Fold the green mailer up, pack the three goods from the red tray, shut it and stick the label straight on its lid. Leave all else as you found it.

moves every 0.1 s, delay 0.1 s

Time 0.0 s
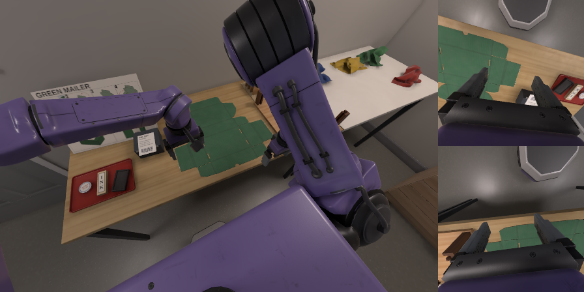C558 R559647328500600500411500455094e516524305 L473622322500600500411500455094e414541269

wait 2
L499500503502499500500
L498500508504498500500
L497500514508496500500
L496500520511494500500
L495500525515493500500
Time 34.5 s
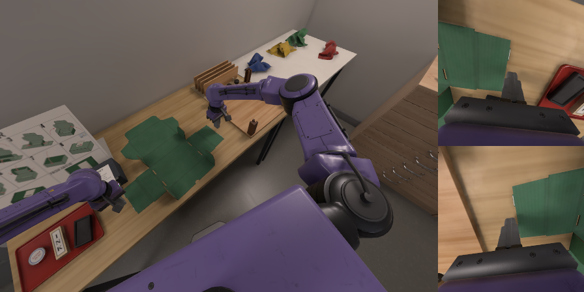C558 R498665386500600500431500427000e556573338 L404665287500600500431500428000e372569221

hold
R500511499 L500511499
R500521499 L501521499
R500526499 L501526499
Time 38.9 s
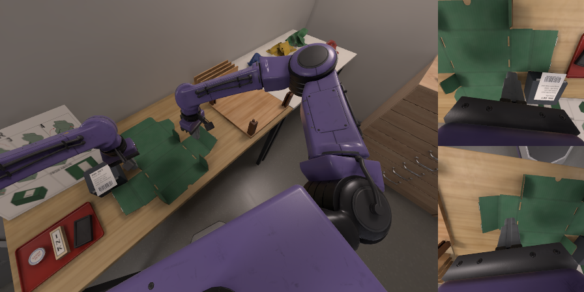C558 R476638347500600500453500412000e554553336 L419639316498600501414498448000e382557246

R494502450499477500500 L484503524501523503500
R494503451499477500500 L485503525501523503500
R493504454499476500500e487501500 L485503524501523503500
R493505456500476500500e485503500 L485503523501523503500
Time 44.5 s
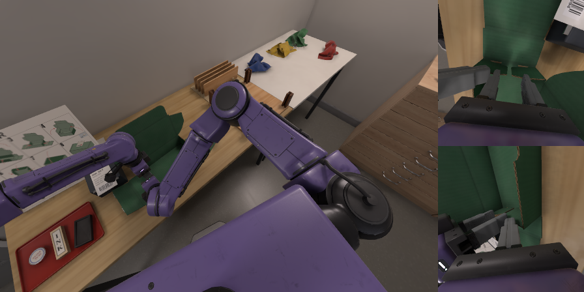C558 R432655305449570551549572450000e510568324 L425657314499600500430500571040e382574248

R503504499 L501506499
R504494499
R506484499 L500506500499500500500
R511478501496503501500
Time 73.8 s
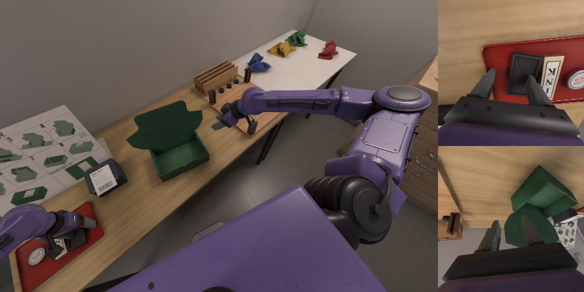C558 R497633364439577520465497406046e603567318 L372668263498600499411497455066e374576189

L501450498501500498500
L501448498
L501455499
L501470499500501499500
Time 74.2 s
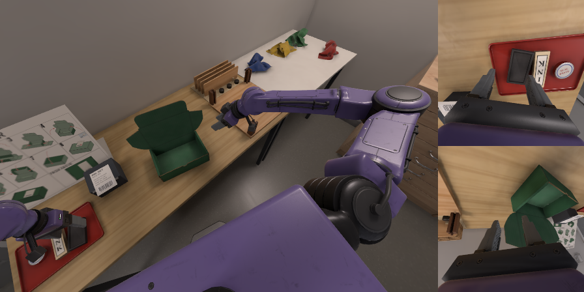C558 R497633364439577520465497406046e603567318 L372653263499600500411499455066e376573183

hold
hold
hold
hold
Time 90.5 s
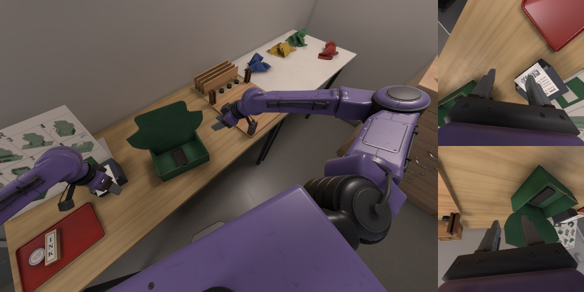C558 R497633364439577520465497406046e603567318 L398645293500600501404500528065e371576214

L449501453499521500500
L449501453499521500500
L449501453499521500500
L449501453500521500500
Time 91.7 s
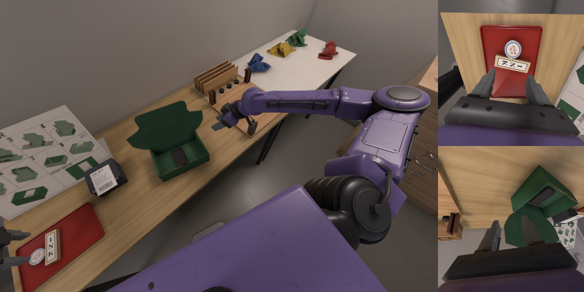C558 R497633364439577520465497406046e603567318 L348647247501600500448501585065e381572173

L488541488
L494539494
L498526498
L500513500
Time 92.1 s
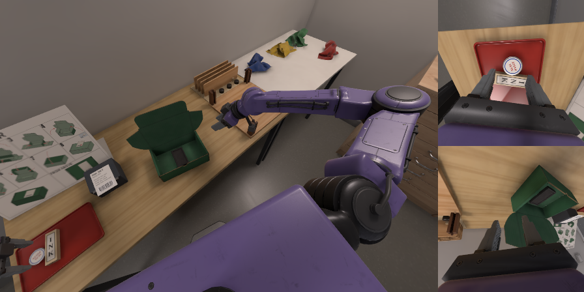C558 R497633364440577520465497406046e603567318 L343660242500600500452500588065e380573175

hold
hold
hold
L499505500500500500503
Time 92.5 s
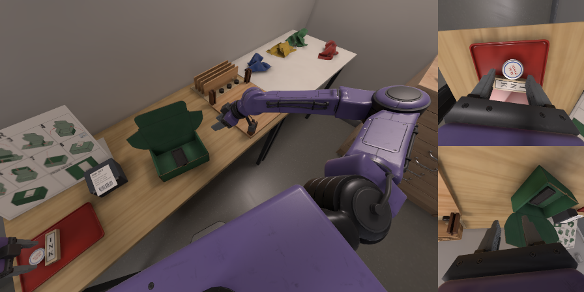C558 R497633364439577520465497406046e603567318 L343663242500600500452500588065e379573176

L498511499
L498515499
L498516498
L498516498
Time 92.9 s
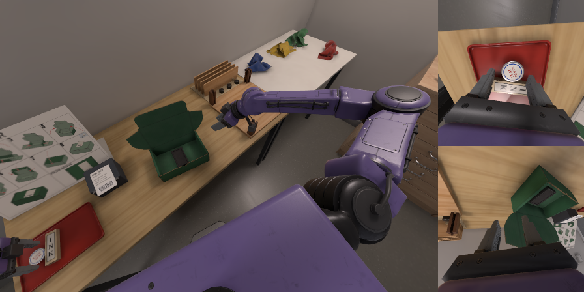C558 R497633364440577520465497406046e603567318 L342666242500600500452500588068e379573177

L498515498
L498510499
hold
hold
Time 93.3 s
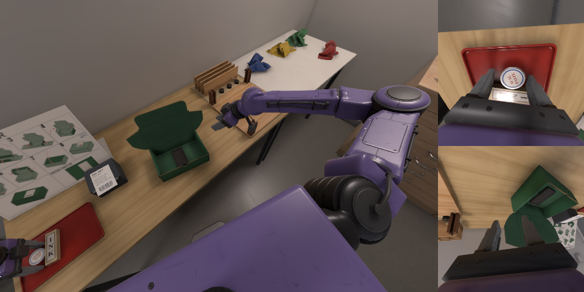C558 R497633364440577520465497406046e603567318 L342671242500600500452500588068e378574179

L500500500500500500495
hold
L500500500500500500495
hold
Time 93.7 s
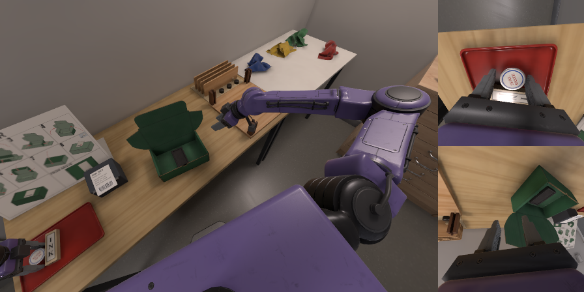C558 R497633364439577520465497406046e603567318 L342671242500600500452500588063e378574179

L500500500500500500495
hold
L500500500500500500495
hold
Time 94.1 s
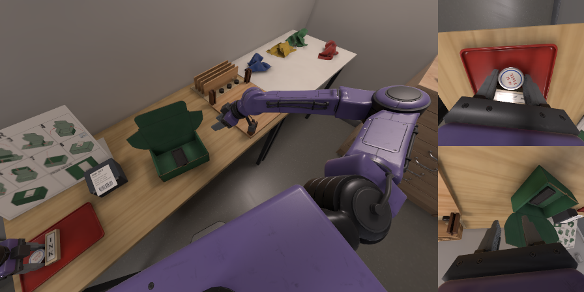C558 R497633364439577520465497406046e603567318 L342671242500600500452500588053e378574179

L500500500500500500495
hold
L500498500500500500495
L500491500
L500482500
L500469500
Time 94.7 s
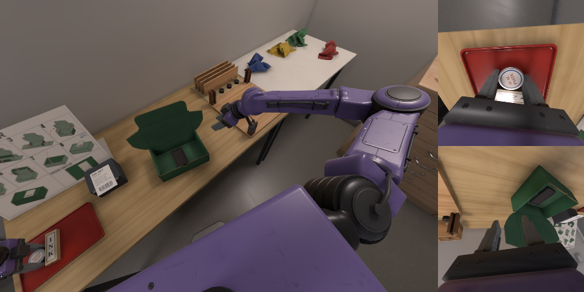C558 R497633364440577520465497406046e603567318 L342671242500600500452500588050e378574179

L501459500
Re500500499 L500452500e508492485
L500452500
L500459500
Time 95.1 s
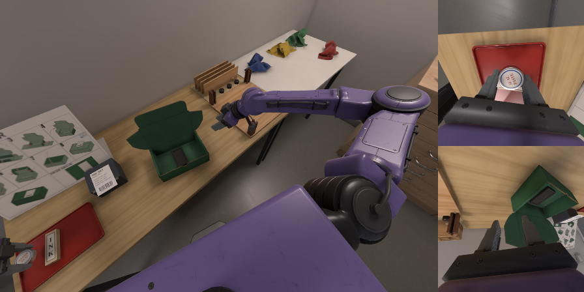C558 R497633364439577520465497406046e603567318 L342658242500600500452500588050e381573174

L500468500
L500481500
hold
hold
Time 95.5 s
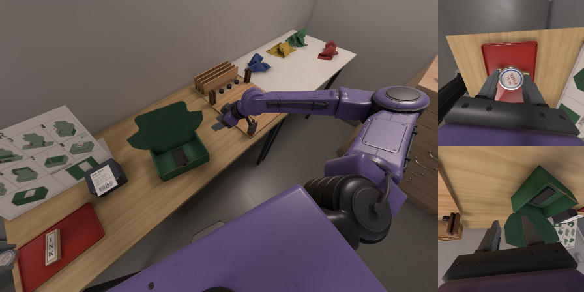C558 R497634364439577520465497406046e603567318 L341646242500600500452500588050e382572171

hold
L505500504
L510500509
L517500516
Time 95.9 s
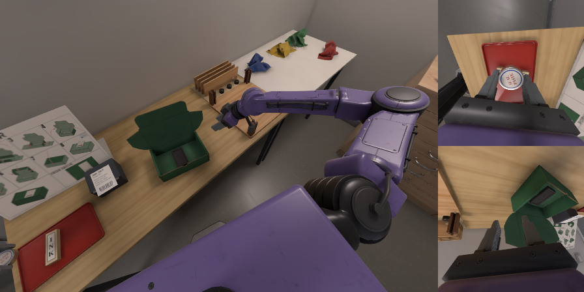C558 R497634364440577520465497406046e603567318 L342646242500600500452500588050e382572171

L522499521
L531499529
L539499536
L545500542
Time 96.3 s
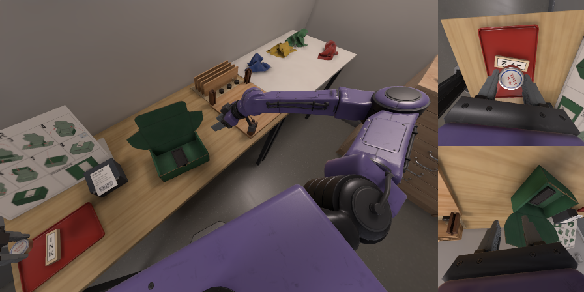C558 R497634364440577520465497406046e603567318 L351646250500600499452500588050e381572174

L547500544
L548500544
L548499544e488505534
L548499544e489507539
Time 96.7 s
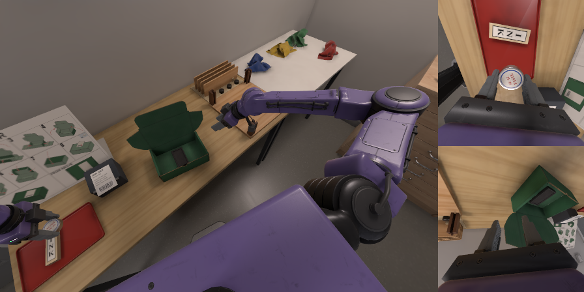C558 R497634364440577520465497406046e603567318 L367646265500600499452501588050e376573183

L548499544e489508542
L548500545e491508546
L548500545
L548500544
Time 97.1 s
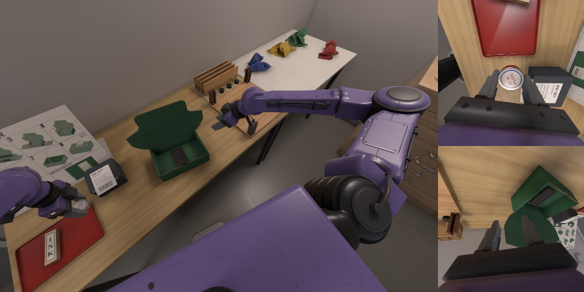C558 R497633364440577520465498406046e604567318 L383645281500600499452501588050e372574197

L548499544
L548499544
L547499544e507504555
L548500544e511505555
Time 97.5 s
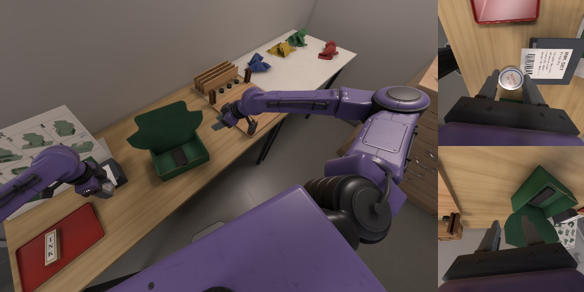C558 R497633364440577520465497406046e603567318 L400645296500600499452501588050e372576217

L548499544e516506556
L548499544
L548499544
L548500545
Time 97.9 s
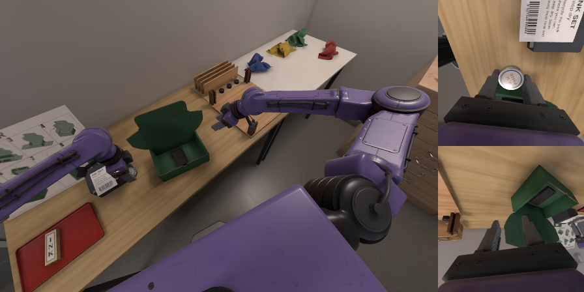C558 R497633364440577520465498406046e603567318 L417645312500600499452501588050e377578237

L547501544e531503549
L546507543e535508546
L543516540e537514541
L532532530e533520531
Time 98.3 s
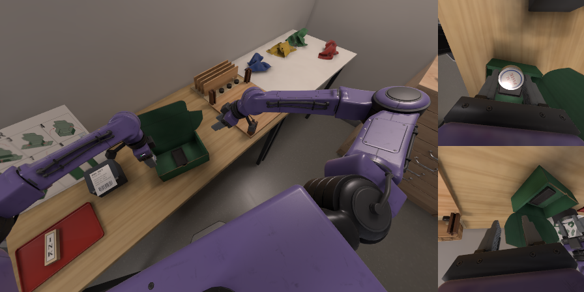C558 R497633364440577520465497406046e603567318 L433646327500600499452501588050e387578255

L520546519e525526518
L508551508e515527506
L501548502e510526501
L498539499
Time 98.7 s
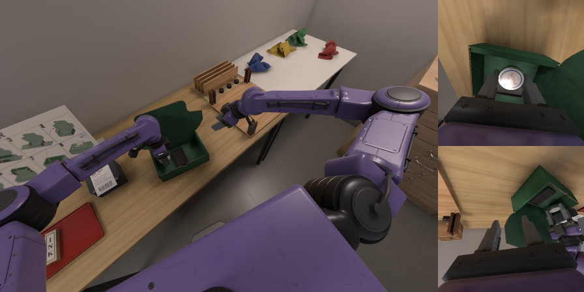C558 R497633364440577520465497406046e603567318 L440661333500600499452501588050e398586264

L499532499501500500510
L499520499
L499510500
hold
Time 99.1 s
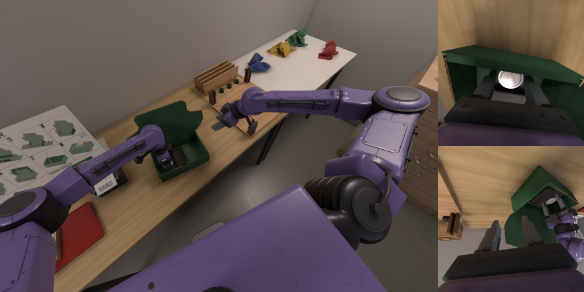C558 R497633364440577520465497406046e603567318 L440671333500600499452501588060e400591264

hold
hold
hold
L500488500
L500475500
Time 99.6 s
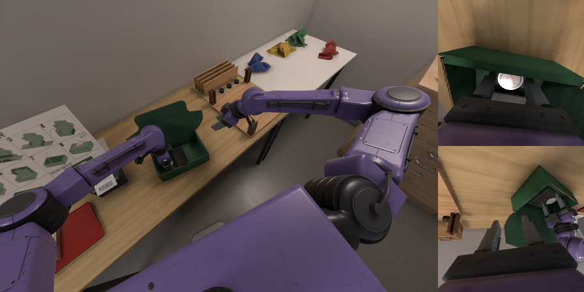C558 R497633364439577520465497406046e603567318 L440671333500600500452500588060e400592264

L500457500e490480498
L499447499e489475498
L497443497e487473495
L494447495500500500495e487474494
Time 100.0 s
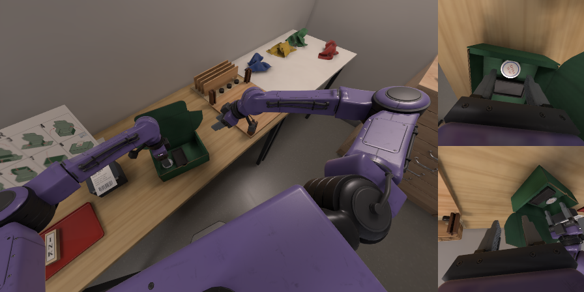C558 R497633364439577520465497406046e603567318 L440657333500600500452500588060e397586263

L490463490499496500500
L483480484499491500497
L473493475499484500500
L463498467500480500500e470494465
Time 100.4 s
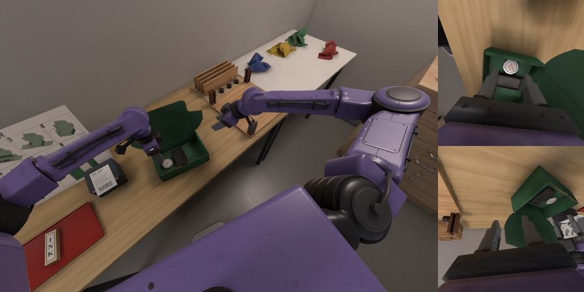C558 R497633364439577520465497406046e603567318 L436645330500600500446500584052e392578260

L457500460499478500500e467496456
L454501457499477500500
L453501456499477500500
L453501457500476500500
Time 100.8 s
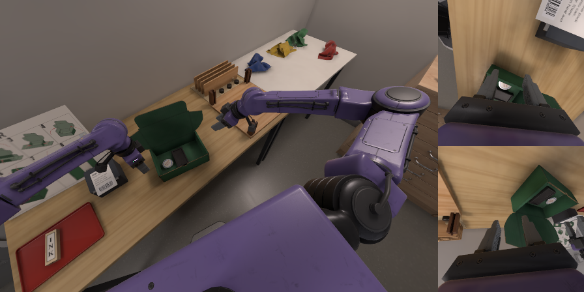C558 R497633364439577520465497406046e604567318 L421645316500600500426500567052e381576247

L453501457500476500500e479495446
L454502456499476500500e483498445
L453501456499477500500e487501443
L453501456499477500500
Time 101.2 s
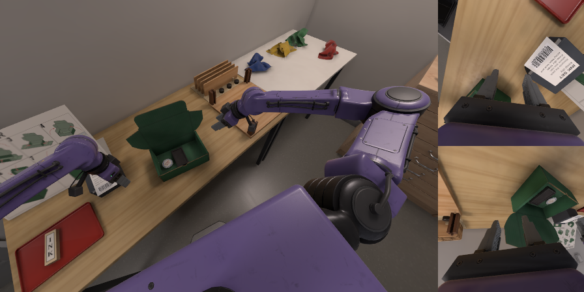C558 R497633364439577520465497406046e603567318 L405645301500600501410500544052e373574228

L452501457499476500500
L453502457499476500500
L453501457499476500500
L453501456499477500500
